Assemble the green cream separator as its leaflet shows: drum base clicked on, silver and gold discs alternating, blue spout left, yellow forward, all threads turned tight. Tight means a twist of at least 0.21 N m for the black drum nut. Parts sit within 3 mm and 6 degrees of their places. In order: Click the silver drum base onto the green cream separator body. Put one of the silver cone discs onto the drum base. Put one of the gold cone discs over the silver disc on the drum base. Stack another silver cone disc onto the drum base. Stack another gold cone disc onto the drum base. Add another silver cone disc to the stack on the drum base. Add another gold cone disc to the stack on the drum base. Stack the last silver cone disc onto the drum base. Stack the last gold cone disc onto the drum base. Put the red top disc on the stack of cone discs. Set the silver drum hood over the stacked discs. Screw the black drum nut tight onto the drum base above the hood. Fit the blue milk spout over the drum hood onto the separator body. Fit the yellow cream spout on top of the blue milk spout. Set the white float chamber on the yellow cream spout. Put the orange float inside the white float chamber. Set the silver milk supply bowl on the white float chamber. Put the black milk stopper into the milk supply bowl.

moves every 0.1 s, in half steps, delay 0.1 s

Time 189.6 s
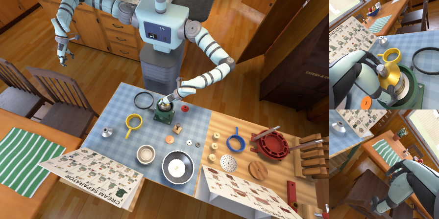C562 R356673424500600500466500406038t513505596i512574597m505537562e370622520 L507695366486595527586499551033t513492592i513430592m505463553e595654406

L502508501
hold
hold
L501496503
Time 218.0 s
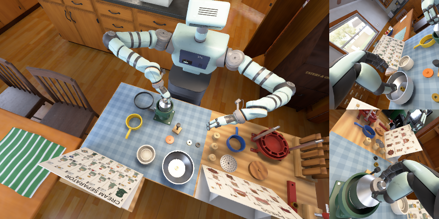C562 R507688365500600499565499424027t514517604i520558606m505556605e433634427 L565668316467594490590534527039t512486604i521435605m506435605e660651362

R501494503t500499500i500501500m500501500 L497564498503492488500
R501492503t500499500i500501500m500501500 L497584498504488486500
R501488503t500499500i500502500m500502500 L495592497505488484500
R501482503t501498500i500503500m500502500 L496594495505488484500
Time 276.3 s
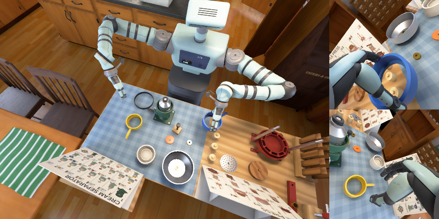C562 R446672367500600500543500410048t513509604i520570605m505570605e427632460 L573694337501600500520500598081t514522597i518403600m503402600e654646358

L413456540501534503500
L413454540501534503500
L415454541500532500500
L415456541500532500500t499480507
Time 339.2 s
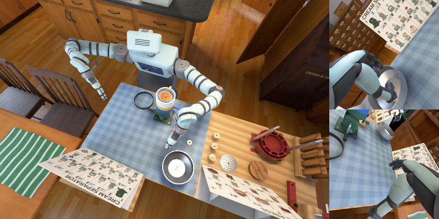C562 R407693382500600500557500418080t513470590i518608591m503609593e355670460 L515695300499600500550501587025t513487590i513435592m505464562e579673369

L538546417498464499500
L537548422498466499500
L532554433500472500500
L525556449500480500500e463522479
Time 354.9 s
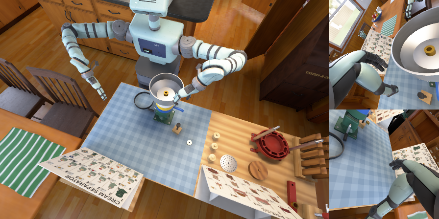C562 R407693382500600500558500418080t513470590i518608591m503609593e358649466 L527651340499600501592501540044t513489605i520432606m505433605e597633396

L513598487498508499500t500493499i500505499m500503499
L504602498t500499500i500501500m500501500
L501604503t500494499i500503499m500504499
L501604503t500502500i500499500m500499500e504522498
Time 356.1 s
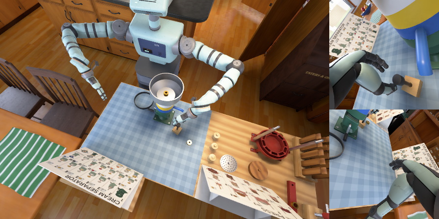C562 R407693382500600500558500418080t513470590i518608591m503609593e358649466 L529706337500600500593500536039t513487604i520435605m505435605e601648395

hold
L501504503
L501514503
L499524502
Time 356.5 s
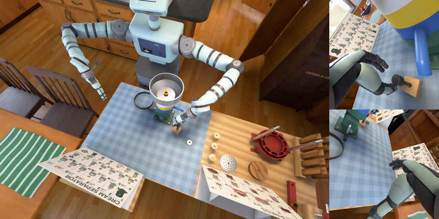C562 R407693382500600500558500418080t513470590i518608591m503609593e358649466 L529707337500600500593500536039t513487604i520435605m505435605e601648395

L499528502
L501530503
L501526503
L501520503
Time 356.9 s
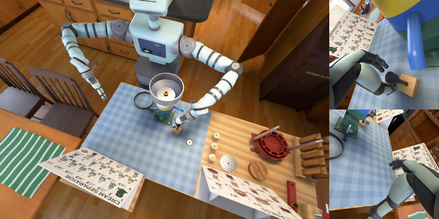C562 R407693382500600500558500418080t513470590i518608591m503609593e358649466 L529714337500600500593500536039t513487604i520435605m505435605e601651394

L501512503
hold
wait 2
Lt500495500i500504500m500505500
hold
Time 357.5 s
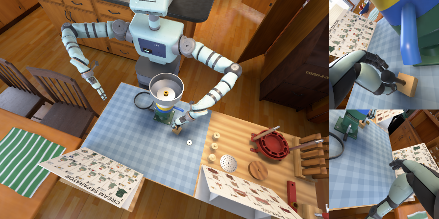C562 R407693382500600500558500418080t513470590i518608591m503609593e358649466 L529717337500600500593500536039t513487604i520435605m505435605e600652394

Li500504500
Lt500496500i500504500m500504500
Lt500497500i500504500m500504500
Lt500497500i500504500m500504500
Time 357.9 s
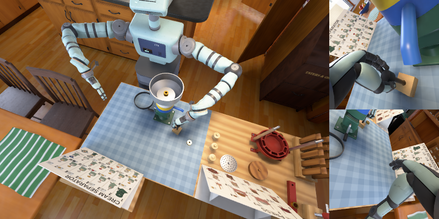C562 R407693382500600500558500418080t513470590i518608591m503609593e358649466 L529717337500600500593500536028t513481604i520441605m505441605e600652394

Lt500497500i500504500m500504500
Lt500496500i500504500m500504500
L499498502t500499500i500504500m500504500
Li500499500m501500500
Lt500493498i499502499m500502499
Lt501486497i499504499m500504498
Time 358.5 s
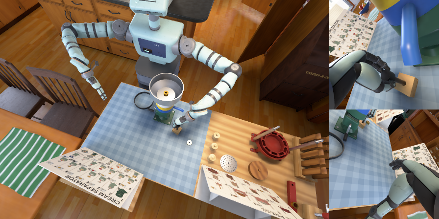C562 R407693382500600500558500418080t513470590i518608591m503609593e358649466 L529717337500600500593500536022t513480605i520445605m506445605e600653394

Lt501483495i499507498m499507497
Lt501485496
L501492503t501485496i499509498m500508497
L501486503
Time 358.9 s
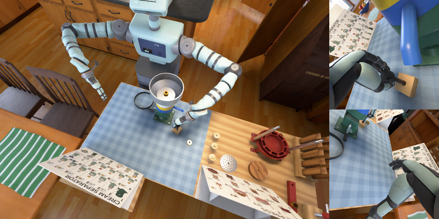C562 R407693382500600500558500418080t513470590i518608591m503609593e358649466 L529717337500600500593500536019t513477604i520445605m505445605e600653394

L501476503
L501466503
L499458502
L499454502
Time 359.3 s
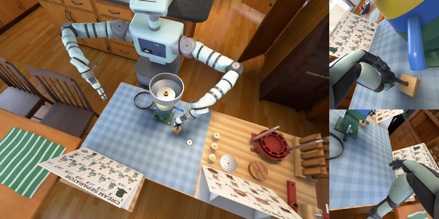C562 R407693382500600500558500418080t513470590i518608591m503609593e358649466 L529711337500600500593500536019t513477604i520446605m506445605e601651395

L501440503
L501424503500496500500
L499408502500492500500
L499398502500492500500
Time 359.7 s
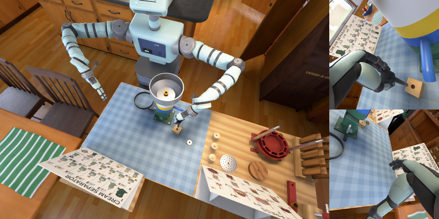C562 R407693382500600500558500418080t513470590i518608591m503609593e358649466 L529697337500600500593500538019t513477604i520446605m506445605e602646396

L501396503500492500500
L501394503500490500500
L499394502500490500500
L499394502500490500500
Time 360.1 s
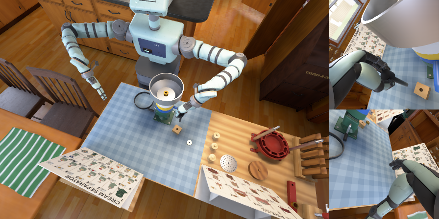C562 R407693382500600500558500418080t513470590i518608591m503609593e358649466 L529675337500600500590500544019t513477604i520446605m506446605e601639398

L499394506500490500500e485472493
L495394511500492500500
L492394514500492500500
L487396518500490500500
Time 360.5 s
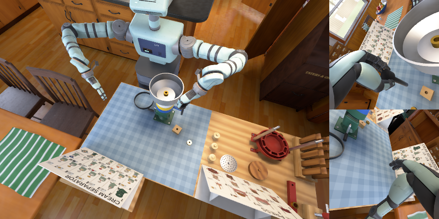C562 R407693382500600500558500418080t513470590i518608591m503609593e358649466 L528652339500600500586500550019t513477604i520446605m506446605e599633397

L486398522500490500500
L484400525500490500500
L474412538500490500500
L462432554500492500500
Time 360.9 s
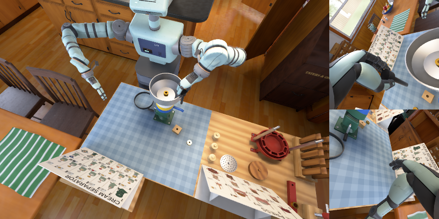C562 R407693382500600500558500418080t513470590i518608591m503609593e358649466 L524630343500600500582500557019t513477604i520446605m506446605e593627394

L450456568500492500500
L443480580499490502500
L445508577499490502500
L454534566502492501500
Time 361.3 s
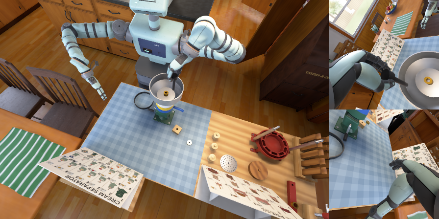C562 R407693383500600500558500418080t513470590i518608591m503609593e358649466 L513623358500600499578501563019t513477604i520446605m506446605e589621393

L470554545
L487564520502498501500
L497560508
L501546503
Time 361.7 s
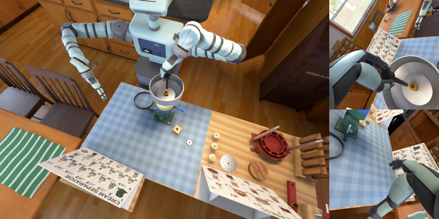C562 R407693382500600500558500418080t513470590i518608591m503609593e358649466 L507635366499600500576501565019t513477604i520446605m506446605e591623394

L502528501
hold
hold
hold
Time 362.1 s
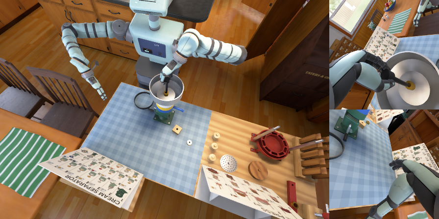C562 R407693383500600500558500418080t513470590i518608591m503609593e358649466 L507641366499600500576501565019t513477604i520446605m506446605e593625395

L501500503
L502504504501500503500
L502506504500500504500
L502508504
L501508503
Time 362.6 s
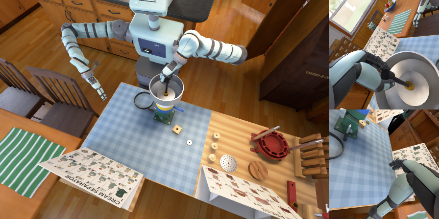C562 R407693382500600500558500418080t513470590i518608591m503609593e358649466 L507642366498600500576502565019t513477604i520446605m506446605e594626395

L501508503
L501508503
L501508503
L502508501
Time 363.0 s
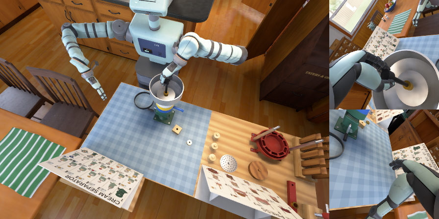C562 R407693382500600500558500418080t513470590i518608591m503609593e358649466 L507645366497600500576502565019t513477604i520446605m506446605e595627396

L502508501
L501508503
L501508503
L501508503
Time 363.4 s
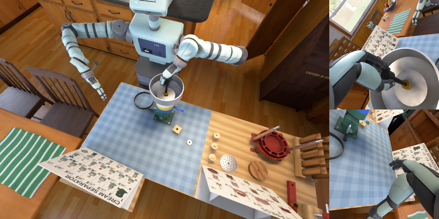C562 R407693382500600500558500418080t513470590i518608591m503609593e358649466 L507647366497600500576502565019t513477604i520446605m506446605e595627396

L501506503
L501504503t502485496m499507498
L502502501
hold
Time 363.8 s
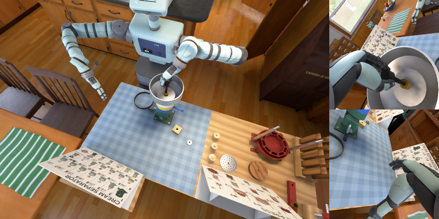C562 R407693382500600500558500418080t513470590i518608591m503609593e358649466 L507649366497600500576502565019t513477604i520446605m505446605e596628396

hold
L501498503t502488497i499506498m500506498
L501496503t501495499i500502499m500502499
L501492503t500501500i500499500m500499500
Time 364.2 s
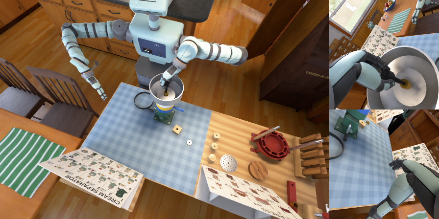C562 R407693383500600500558500418080t513470590i518608591m503609593e358649466 L507649366497600500576502565019t513477604i520446605m505446605e596628396

L501490503i500499500
L501484503t500502500i500498500m500498500
L501476503t500502500i500498500m500498500
L501468503t500505500i500494500m500494500
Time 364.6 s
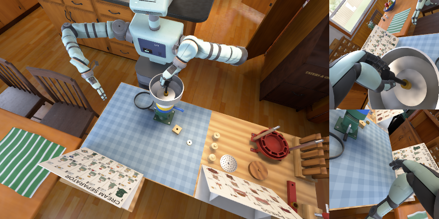C562 R407693382500600500558500418080t513470590i518608591m503609593e358649466 L507647366497600500576502565023t513479604i520444605m505444605e595627396

L501460498499500502500t499506500i500493500m500493500
L508456479489496510500
L519458458481490519500
L527464441478488524500
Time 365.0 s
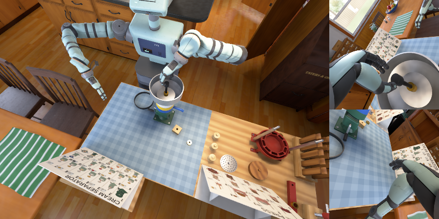C562 R406693382500600500558500418080t513470590i518608591m503609593e358649466 L508640364494600497575506566035t513485604i520437605m505437605e595626396

L528470433475488525500
L527474430473486524500m501499500
L527474430475486522500
L527474430473488521500
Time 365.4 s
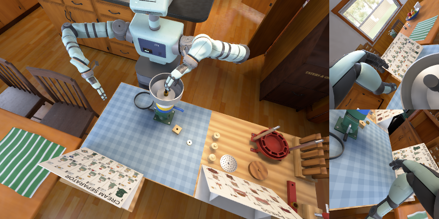C562 R407693383500600500558500418080t513470590i518608591m503609593e358649466 L513633349478595478565531569037t513486604i520436605m505436605e600629401

L526474432473488521500
L526474432472486522500
L525474430470486521500e504504505
L525474433471488520500
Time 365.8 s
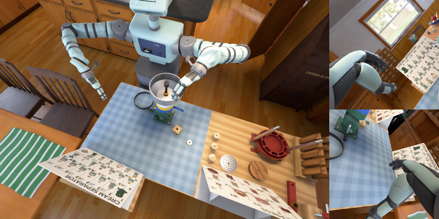C562 R407693382500600500558500418080t513470590i518608591m503609593e358649466 L518627332466584458552554566037t513486604i520436605m506436605e603631404

L522476438475488517500
L513486464485492509500
hold
L501496503497500501500
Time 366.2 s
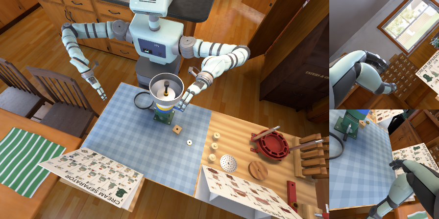C562 R407693382500600500558500418080t513470590i518608591m503609593e358649466 L522623319461571442540570559037t513486604i520436605m506435605e603631403

hold
hold
hold
hold
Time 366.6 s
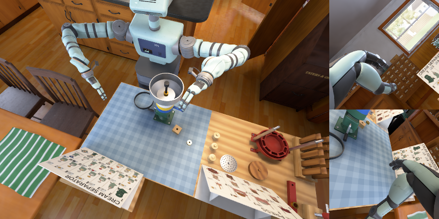C562 R407693383500600500558500418080t513470590i518608591m503609593e358649466 L523623319461571441540571559037t513486604i520436605m506435605e603632404

hold
hold
hold
hold
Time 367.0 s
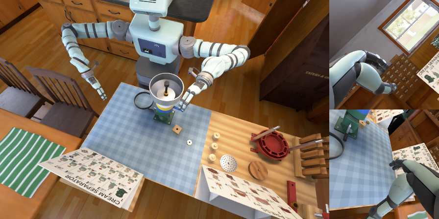C562 R407693382500600500558500418080t513470590i518608591m503609593e358649466 L523623319461571441540571559037t513486604i520436605m506435605e603632404

hold
hold
hold
hold
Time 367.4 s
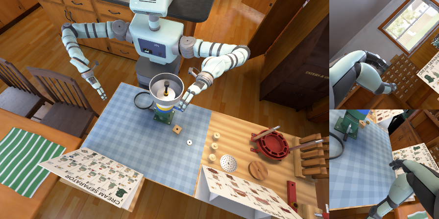C562 R407693382500600500558500418080t513470590i518608591m503609593e358649466 L523623319461571441540571559037t513486604i520436605m506435605e603632404

hold
hold
hold
hold
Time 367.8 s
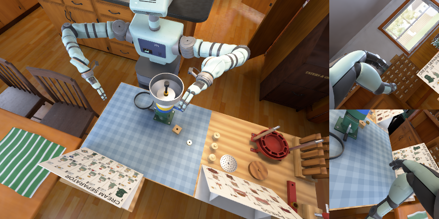C562 R407693382500600500558500418080t513470590i518608591m503609593e358649466 L523623319461571441540571559037t513486604i520436605m506435605e603632404

hold
hold
hold
hold
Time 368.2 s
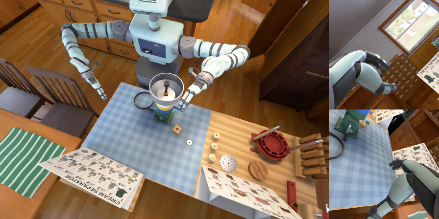C562 R407693382500600500558500418080t513470590i518608591m503609593e358649466 L523623319461571441540571559037t513486604i520436605m506435605e603632404

done
